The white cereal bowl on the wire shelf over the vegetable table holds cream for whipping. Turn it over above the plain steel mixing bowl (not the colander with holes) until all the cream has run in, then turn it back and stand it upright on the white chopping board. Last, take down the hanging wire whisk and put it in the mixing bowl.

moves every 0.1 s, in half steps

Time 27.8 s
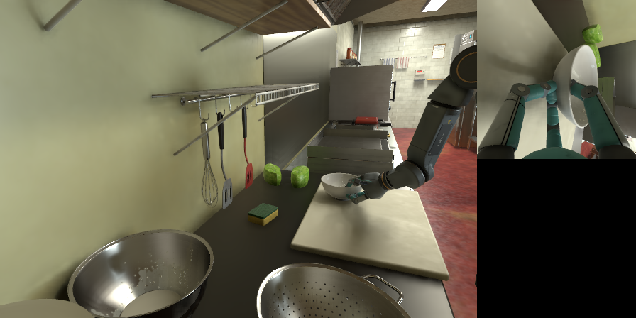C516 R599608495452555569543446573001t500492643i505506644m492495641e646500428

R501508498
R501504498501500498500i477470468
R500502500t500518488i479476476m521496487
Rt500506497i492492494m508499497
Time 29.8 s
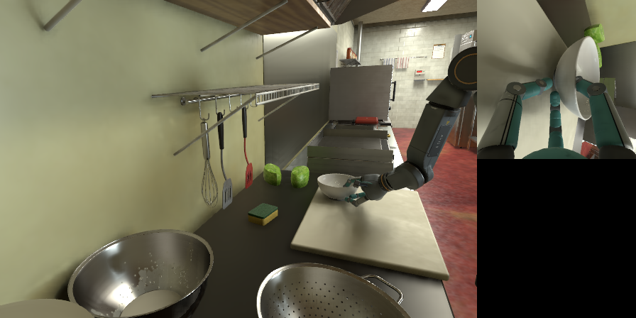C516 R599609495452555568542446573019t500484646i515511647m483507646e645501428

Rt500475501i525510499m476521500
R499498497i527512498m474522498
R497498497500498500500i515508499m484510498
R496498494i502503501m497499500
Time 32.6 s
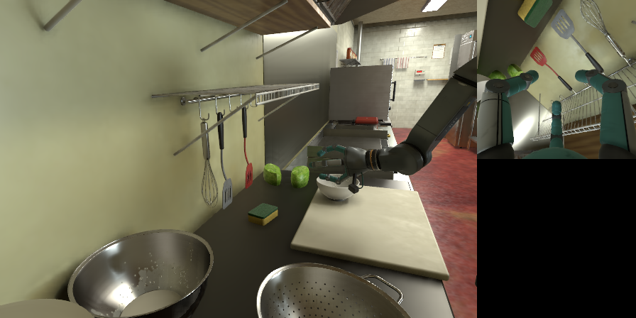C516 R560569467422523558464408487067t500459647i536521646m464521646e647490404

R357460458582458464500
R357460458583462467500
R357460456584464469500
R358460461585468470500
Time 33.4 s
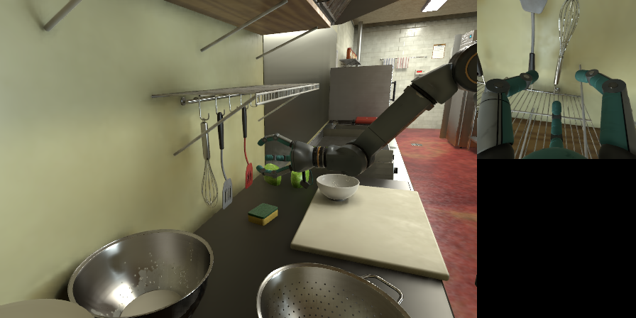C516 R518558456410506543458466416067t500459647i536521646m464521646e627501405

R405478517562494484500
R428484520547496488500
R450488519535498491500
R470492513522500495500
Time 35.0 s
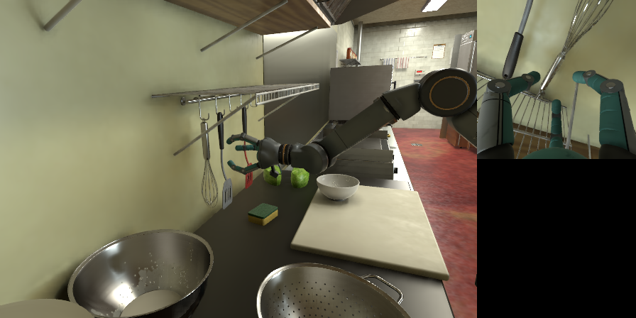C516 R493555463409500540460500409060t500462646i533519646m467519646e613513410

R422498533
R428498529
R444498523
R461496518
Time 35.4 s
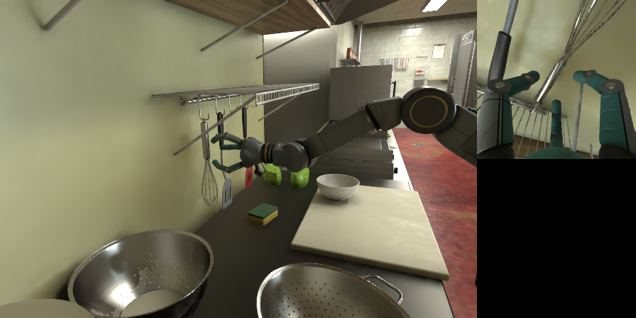C516 R482555468408500540460500408062t500461647i534519646m467519646e606522413

R480496511
R491496505
hold
hold
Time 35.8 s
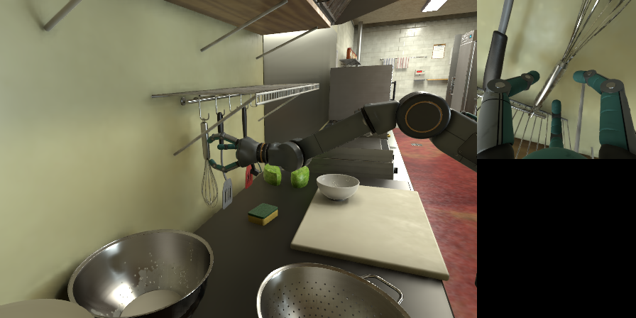C516 R480555469408500540460500408062t500461647i534519646m467519646e604525414

hold
hold
hold
hold
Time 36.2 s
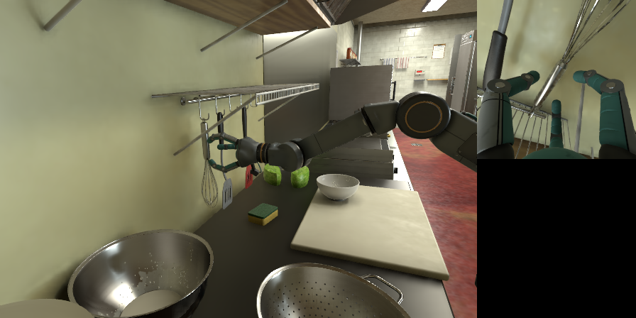C516 R480555468408500540460500408062t500461647i534519646m467519646e604525414

R503496499
hold
hold
R500496500t500505500i496498501m504498501
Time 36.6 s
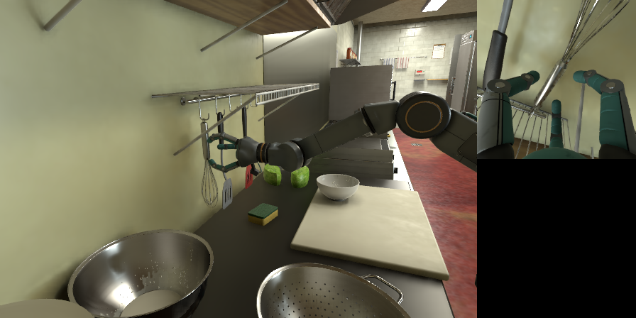C516 R480554468408500540460500408062t500461647i534519646m467519646e604525414

R497498503
R491498505t500505500i496498500m504498500
R485498509t500505500i495497500m505497500
R480498511t500503499i495497499m504498499
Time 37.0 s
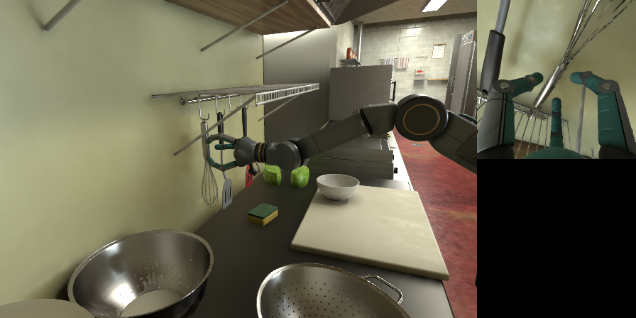C516 R478554469408500540460500408049t500468647i528516647m472516647e604526414

R477500512t500506498i491495497m508495497
R475500511t500502499i498499499m502499499
R478498510t500504500i496497499m505497499
R482500507t500499501i500500501m499500501
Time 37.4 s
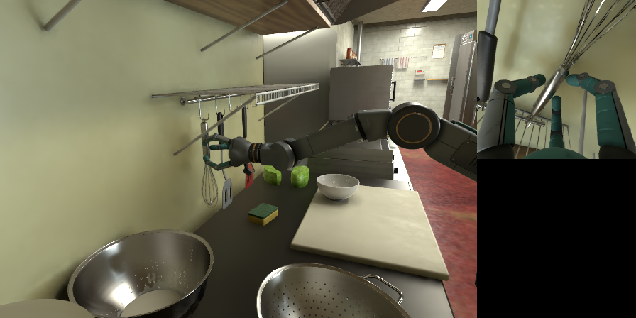C516 R474555471408500540460500408039t500472646i523513645m477513645e601531415

R489498506t500498501i502501501m498501501
R494498504i503502501
hold
hold
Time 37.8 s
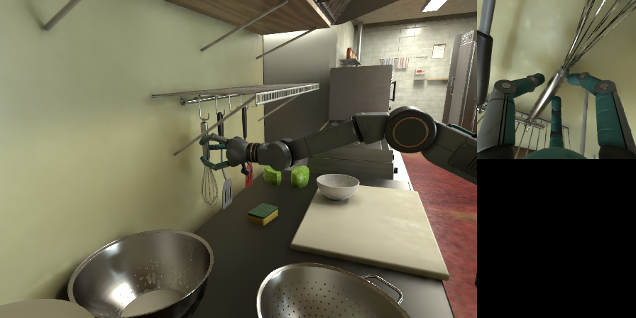C516 R473555472408500540460500408044t500470646i525515646m474515646e600534416

Rt500505500i496498500m503498500
Ri496498500
Rt500505500
Rt500505500i496498500m503498500
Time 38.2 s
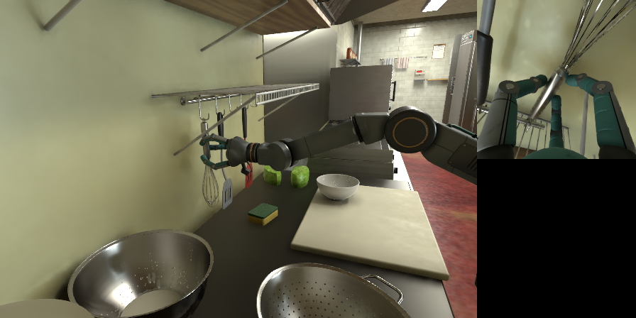C516 R473555472408500540460500408035t500475646i522513646m477513646e600534416

Rt500505500i496498500m503498500
Rt500505500i496498500m503498500
Rt500499500i501500500m504498500
hold
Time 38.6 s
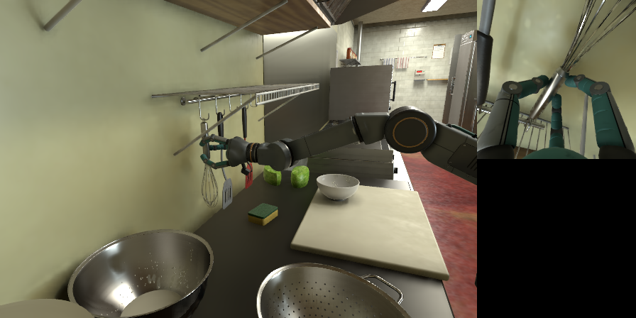C516 R473555472408500540460500408031t500477647i520512647m479512647e600534416

Rm504497500
Rm504497500
Rm504497500
Rm505497500
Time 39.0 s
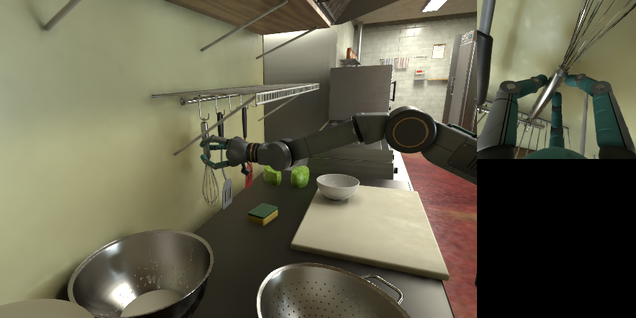C516 R473555472408500540460500408031t500475647i521512647m483510647e600534416

Rm505496499
Rm506496499
Rm506496499
Rm505496499
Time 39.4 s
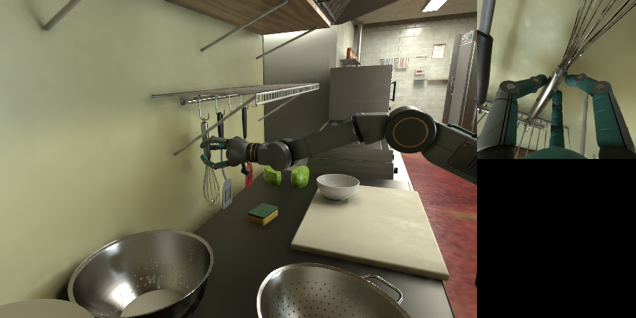C516 R473555472408500540460500408028t500474647i521512647m488509648e600534416

Rm505495499
Rm505495499
Rm506495499
Rm506495499
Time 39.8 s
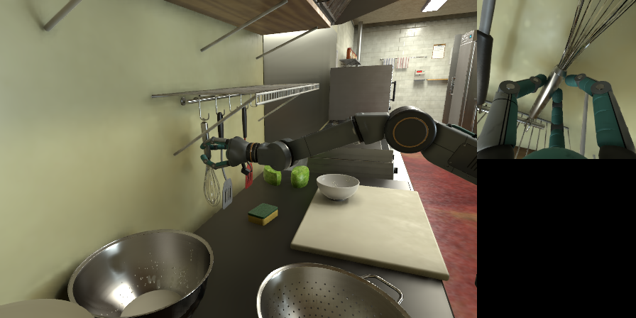C516 R473555472408500540460500408027t500474647i521512647m490508648e600534416

hold
Rt500506498i495497498m506494496
Rt500509497i491495497m509492493
Rt500511496i490494496m510491492
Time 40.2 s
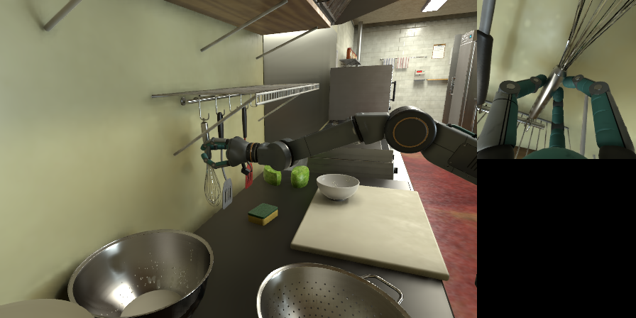C516 R473555472408500540460500408021t500474647i517510645m494507647e600534416

Rm509491493
hold
Ri499499500
hold
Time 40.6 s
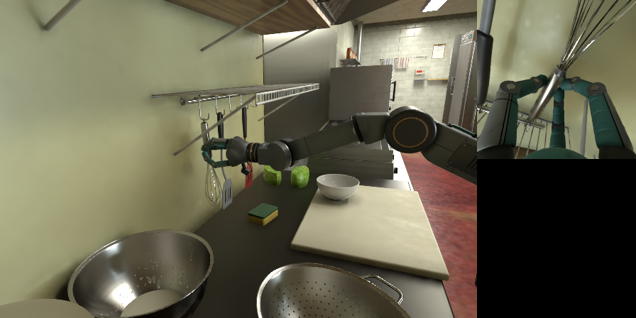C516 R473555472408500540460500408016t500475647i512508643m497507645e600534416

hold
R505498498
R513498495m505491495
R524496491499500497500
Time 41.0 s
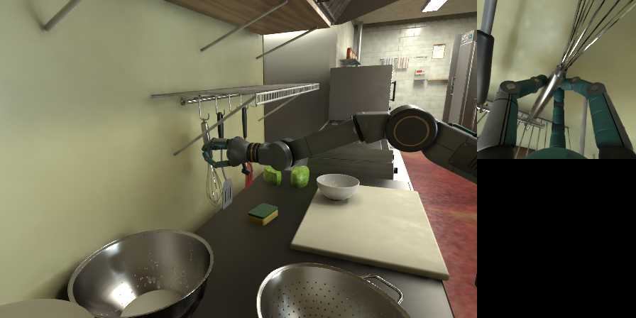C516 R473555471408500540460500408016t500475647i512508644m497507645e600533416

R532494486496500494500
R540490483495500491500
R544488480494500489500
R546484479494500489500i500498499m504490496
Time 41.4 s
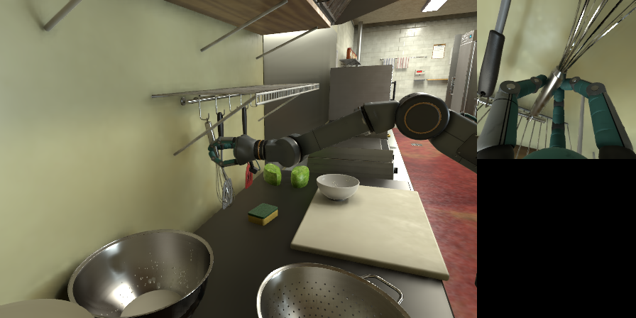C516 R478554469409505540460500408015t500475647i512508644m497507645e604526414

R546482479495500487500
R546478481495500487500
R544476480493500486500
R543472482493500486500
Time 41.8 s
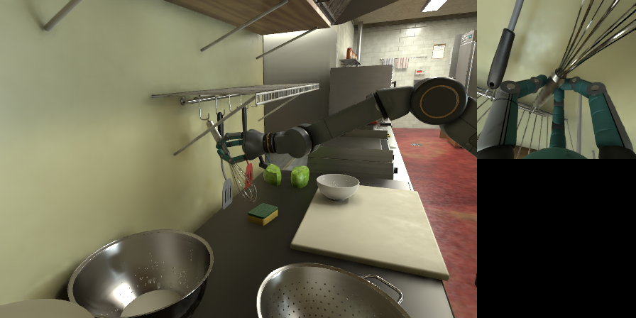C516 R486551466409513540460500409015t500475647i512507643m497507645e610517411

R541470481493500486500
R539466482493500486500
R538466484495500487500
R532464486495500487500t500510496m503489496
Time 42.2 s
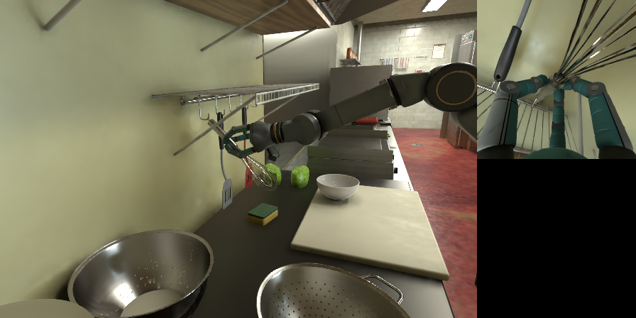C516 R491547463410520539460500409015t500475647i512506643m497507645e616510408

R529464489496500489500t500509497i498500500m506492496
R524466491
R520466494
R516466494
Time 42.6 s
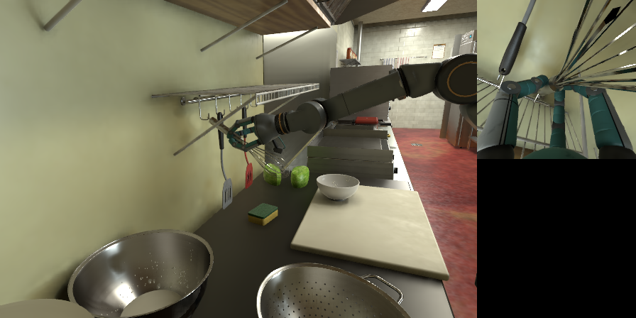C516 R495542462412525539460500408015t500476647i512507644m498508646e620506407

R513466495
R514472493
R518480493
R526492490500500500500
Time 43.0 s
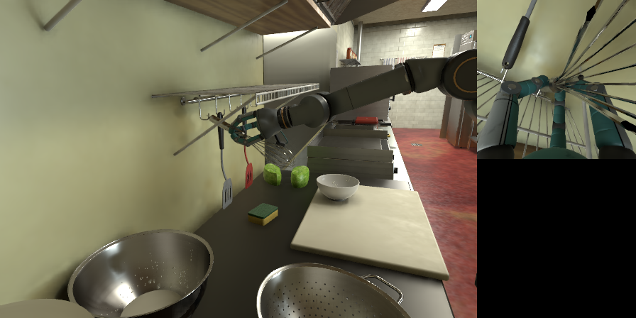C516 R496539461412526539460500408015t500477647i512507644m498508646e622504406

R532502488
R532510488m505490494
R528512491
Rt500509497i496496498m506492496
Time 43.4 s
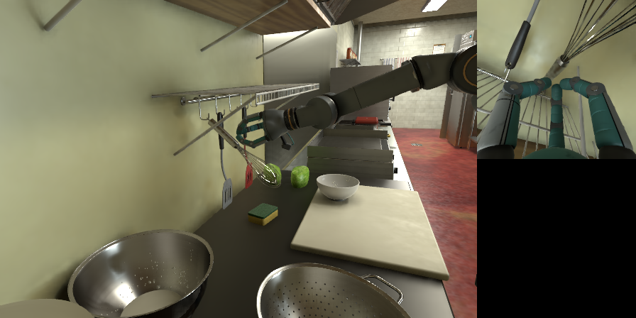C516 R501540459412526539460500408006t500483644i512507644m501499642e625502404

R510506498i497498499m503497499
Rt500503499i497498498m503499499
Rt500500503i500501503m495503505
hold
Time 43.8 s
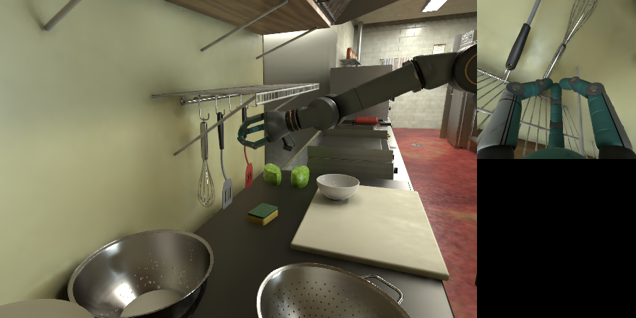C516 R501541459412526539460500408005t500484646i513508646m500500644e626501404

Rt500501502i500500502m495503504
Rt500505500i497498500
Rt500506500i496497500
Rt500505500i496497500
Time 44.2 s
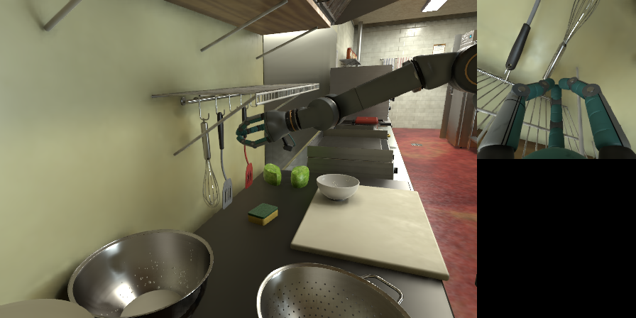C516 R501541459412526539460500408003t500489647i510506647m496502647e626501404

Rt500506500i496497500
Rt500506499i495497499
Rt500506499i494497499
Rt500504498i496498498m504497498
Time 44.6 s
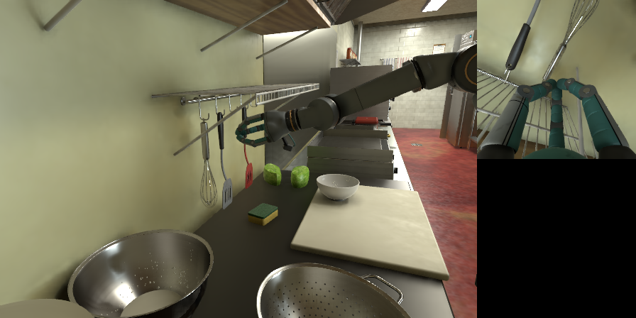C516 R501541459412526539460500408000t500492648i508504648m495504648e626501404

Rt500505497i494497496m506496496
Rt500506497i494497496
Ri494497497
Rt500505498
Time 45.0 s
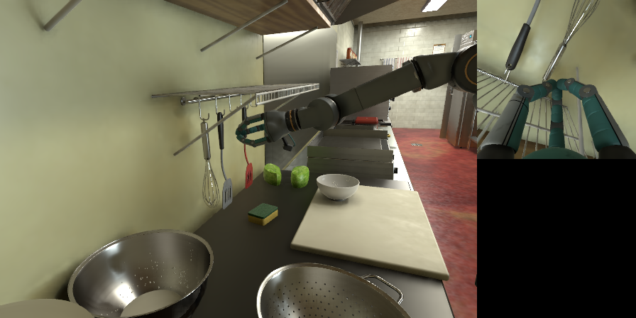C516 R501541459412526539460500408000t500493647i508504647m496504647e626501404

hold
hold
Rm505496497
Ri495497497
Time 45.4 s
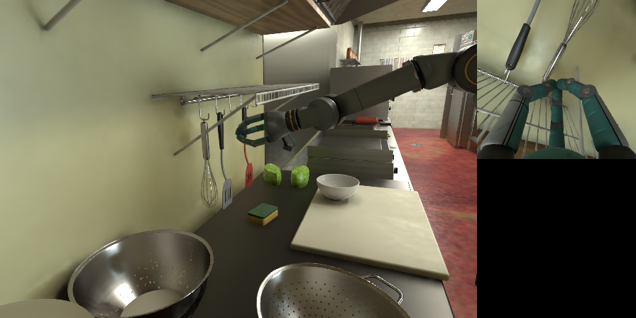C516 R501541459412526539460500408000t500492647i508504647m496504647e626501404

R499500502t500502498i497498498m502498498
R497502503501500503500t500490500i507504500m492504500
R489508506502500505500t500479500i517510500m480511500
R480514511503500508500t500476500i520512500m477513500
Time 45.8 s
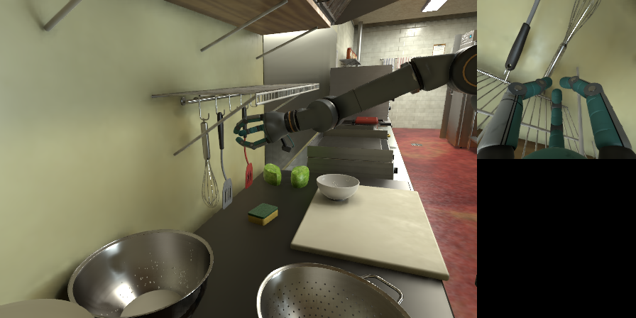C516 R500541459411524539460500408023t500479647i517509647m485510647e625502405

R469522515504500511500
R461528518505500513500t500493499
R458532521506500516500
R455534522508500517500i500501500m499500500
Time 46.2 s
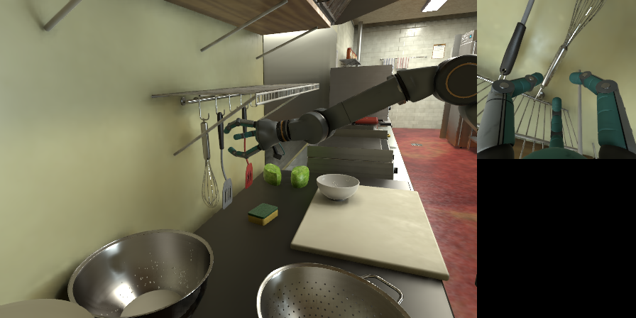C516 R494546462410517540460500408050t500467646i529516647m472517647e619507407

R455534522508500517500
R456532520508500517500
R459530519506500516500
R461526518505500513500
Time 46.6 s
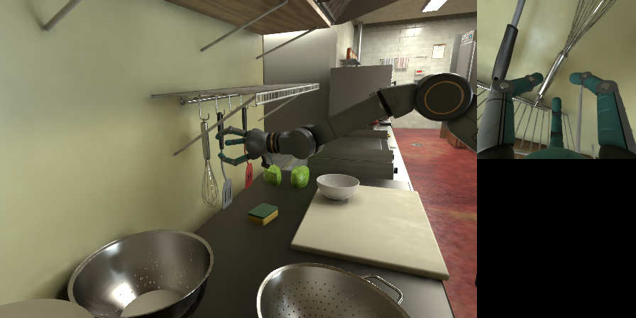C516 R486551465409508540460500408049t500467646i528516647m472517647e611515410

R467522516504500511500
R469516515505500509500
R475512513503500508500
R475510513504500506500
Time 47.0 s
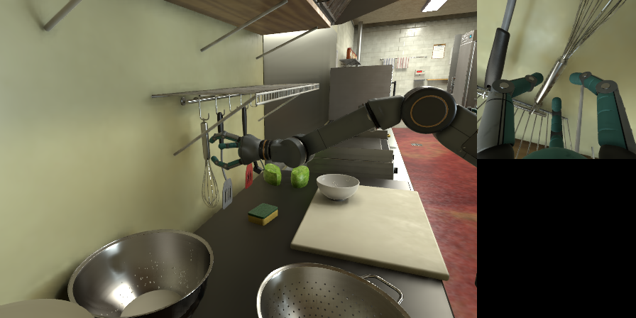C516 R481554468408503540460500408049t500467646i528516647m472517647e606522413

R475508513502500505500t500502500i497498499m503498499
R475506513t500505499i493495498m508495498
R475504513501500503500t500501500i498498499m503498499
R475502513t500504499i495497498m506497498
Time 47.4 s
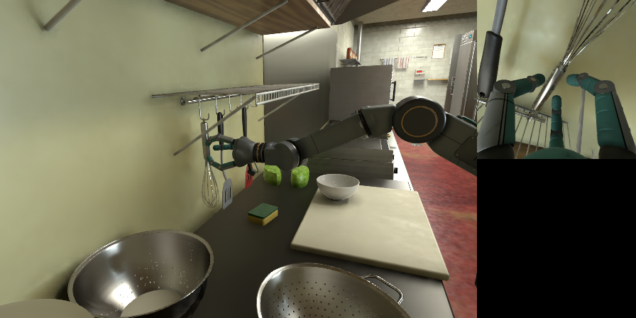C516 R477555470408501540460500408040t500470646i524513645m477514646e603528414

R475500511t500499501i503502501m497501501
R478498510
R483498510
R488498508
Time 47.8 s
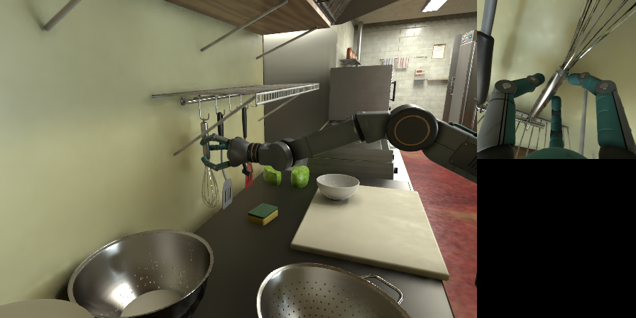C516 R473555471408501540460500408044t500470647i526515646m474514646e600533415

R491498505
hold
hold
hold
Rt500506500i496498500m504498500
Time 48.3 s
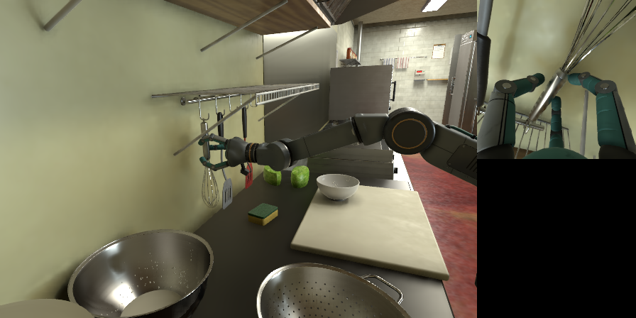C516 R472555472408500540460500408044t500470647i526515646m474515647e599535416

hold
Rt500506500i496498500m504498500
Rt500506500i496498500m504498500
Rt500506500i496498500m504498500
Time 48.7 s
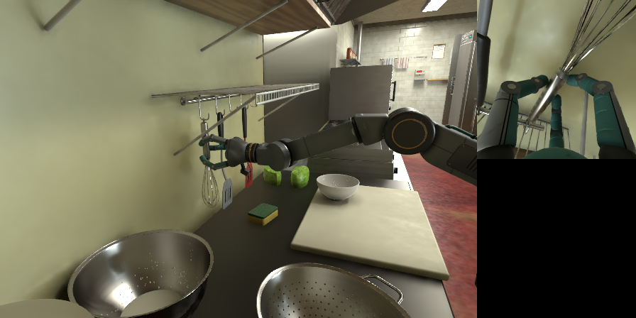C516 R472555472408500540460500408033t500477647i522513646m478512647e599535416

Rt500506500i496498500m504498500
Rt500500499i496497500m505497500
Ri496497500m505496500
Ri495496499m505496499
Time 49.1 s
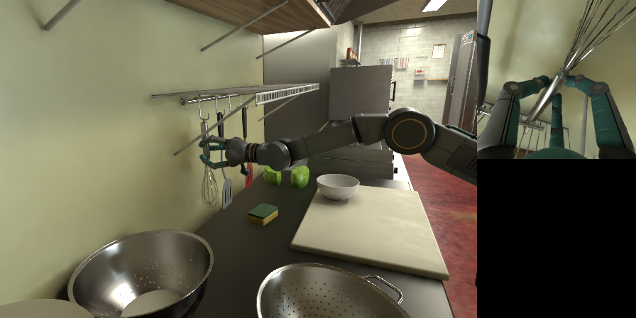C516 R472555472408500540460500408028t500478647i518511647m482511647e599535416

Ri495496499m506496499
Rt500501500i495497500m506496499
Ri496497500
Rt500501500i496497500m505496500
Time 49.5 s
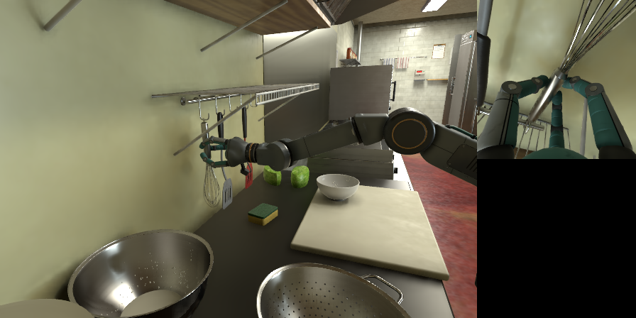C516 R472555472408500540460500408021t500477647i514508647m487509647e599535416

Ri495497500m505496500
Ri495497499m505496499
Ri495496499m506495498
Ri495496499m506495498
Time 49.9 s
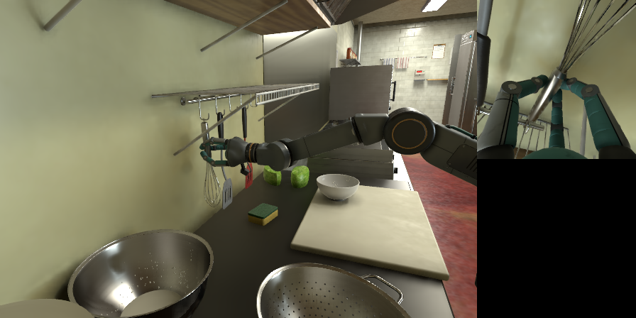C516 R472555472408500540460500408015t500476647i509506647m491507648e599535416

Ri495497500m506495499
Ri497498499m503497499
Rt500506498i496497497m505496497
Rt500509496i492495493m509494493
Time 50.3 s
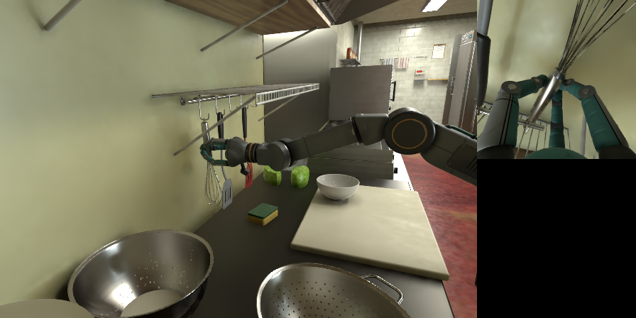C516 R472555472408500540460500408011t500476647i507504647m494505648e599535416

Rt500510496i491494493m510493492
Rt500510496i491494494m510493493
Rt500509497
hold
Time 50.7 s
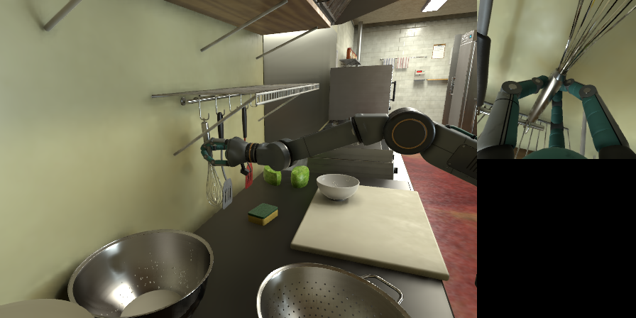C516 R472555472408500540460500408009t500478646i506504646m495504646e599535416

hold
Rt500504499i495497498m505497498
Rt500500499i499500500m501500500
Rt500498500i502501500m498501500
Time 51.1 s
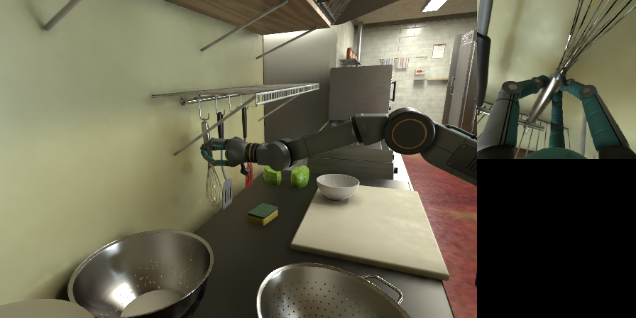C516 R472555472408500540460500408010t500477647i507504646m494505647e599535416

Rt500496499i504502499m497502499
Rt500490500i514508500m486507500
R504496500t500488500i517510501m482509500
Rt500494500i515508501m484508500
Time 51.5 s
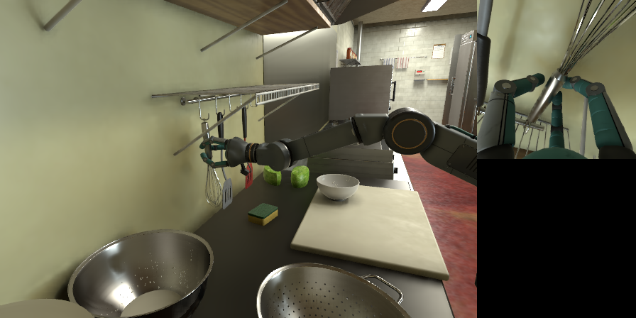C516 R472555472408500540460500408032t500468647i517510646m484511647e599534416

Rt500502500
Ri504502500
hold
hold
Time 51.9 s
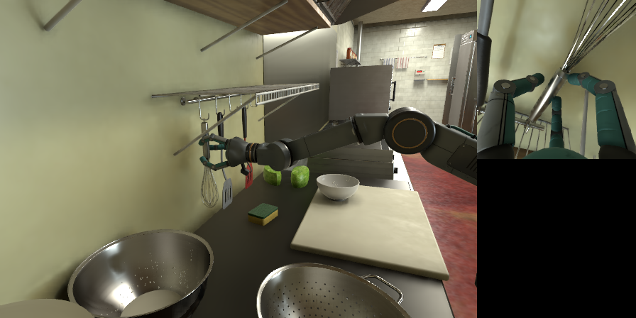C516 R472555472408500540460500408044t500469647i526515647m475515646e599534416

hold
hold
hold
hold
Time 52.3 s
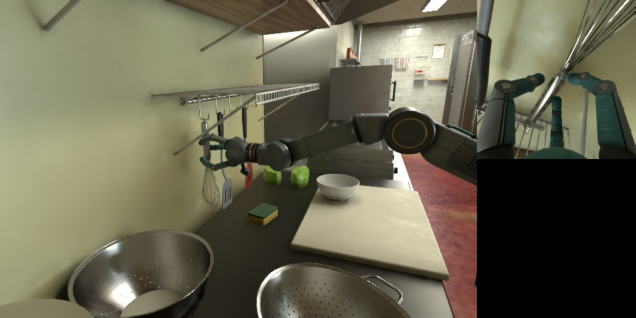C516 R472555472408500540460500408044t500470647i526515647m474515646e599534416

hold
R505498498
hold
hold
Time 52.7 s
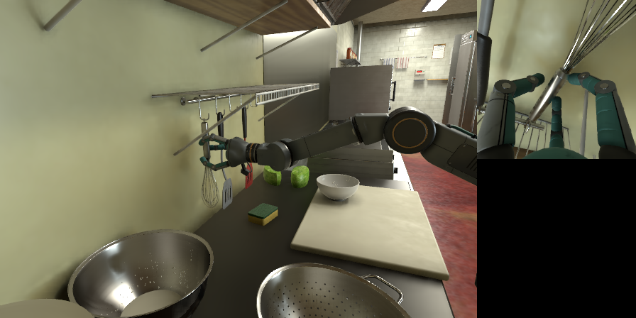C516 R472555472408500540460500408044t500470647i526515647m474515646e599534416

hold
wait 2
R503496499501500503500
R504496500
R505496498
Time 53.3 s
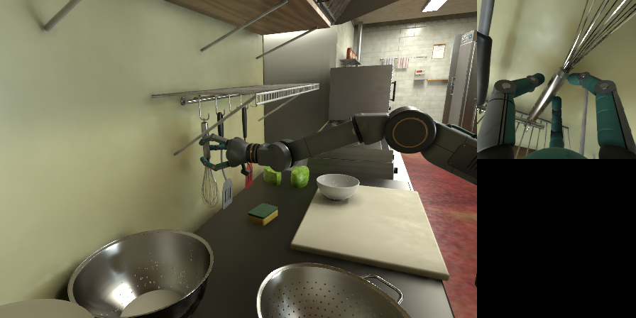C516 R473555471408500540460500408044t500470647i526515647m474515646e600534416

hold
hold
hold
Rt500505500i495498500m503497500
hold
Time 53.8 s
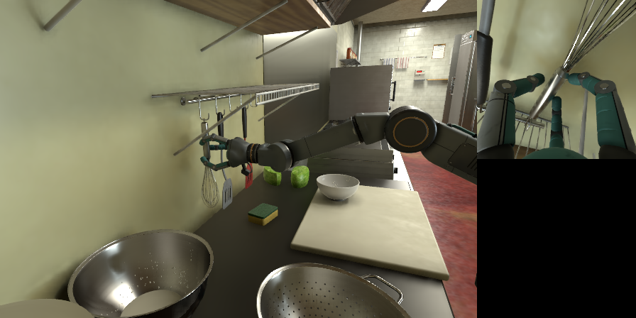C516 R473555471408499540460500408043t500471647i525515647m475515646e600533416

Rt500505500i495497500m503498500
Rt500505500i496497500m504498500
Rt500505500i496497500m504498500
Rt500505500i495497500m504498500
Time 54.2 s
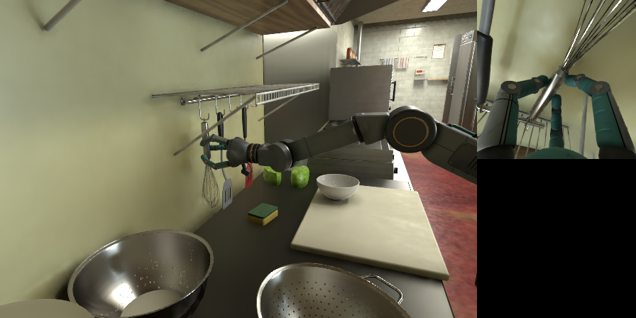C516 R473555471408499540460500408032t500477647i520512647m478512646e600533416

Rt500500499i499500500m504498500
Rt500499499m504497500
Rm504497500
Rm504497500
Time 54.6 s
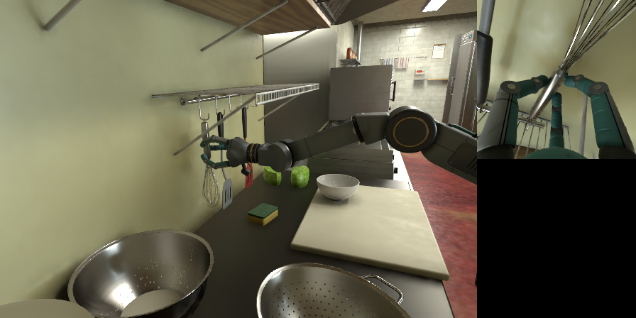C516 R473555471408499540460500408028t500476646i519511647m482511647e600533416

Rm505497500
Rt500500501m505496499
Rm505496499
Rm506496499
